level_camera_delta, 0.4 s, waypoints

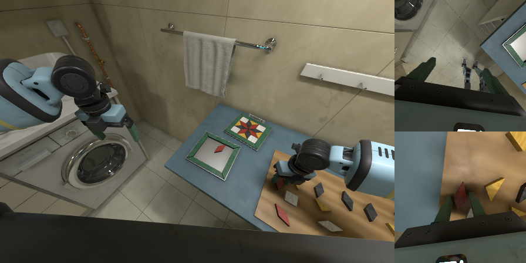R 346 544 209, 0 100 0, 99 0 -11, 41. L -264 344 279, 0 100 0, 100 0 -6, 110. Base. Camera 1355, 0 75 66, 100 0 0

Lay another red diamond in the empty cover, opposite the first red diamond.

R500503500500500500500 L500500500 B500500500
